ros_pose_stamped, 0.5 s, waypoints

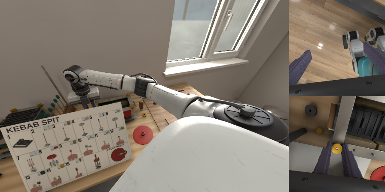R 588 -187 127, 1 0 -100, -47 -88 0, 23. L 247 279 365, 0 0 -100, 0 -100 0, 128. Base. Head -52 38. Camera 123 -68 560, 49 -62 -61, -79 -61 0
right_pose: {position: {x: 0.5876, y: -0.1867, z: 0.1271}, orientation: {x: 0.970, y: -0.243, z: 0.003, w: 0.001}}
right_gripper: {position: 0.0231}
left_pose: {position: {x: 0.2473, y: 0.2792, z: 0.3647}, orientation: {x: 1.000, y: 0.000, z: 0.001, w: 0.000}}
left_gripper: {position: 0.1280}
base: {forward: 0.0000, left: 0.0000, turn_left: 0.000}
head: {pan: -0.909, tilt: 0.658}

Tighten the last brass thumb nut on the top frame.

right_pose: {position: {x: 0.5876, y: -0.1867, z: 0.1241}, orientation: {x: 0.905, y: -0.425, z: 0.003, w: 0.002}}
right_gripper: {position: 0.0000}
left_pose: {position: {x: 0.2478, y: 0.2790, z: 0.3647}, orientation: {x: 1.000, y: 0.000, z: 0.000, w: 0.000}}
base: {forward: 0.0000, left: -0.0001, turn_left: 0.000}
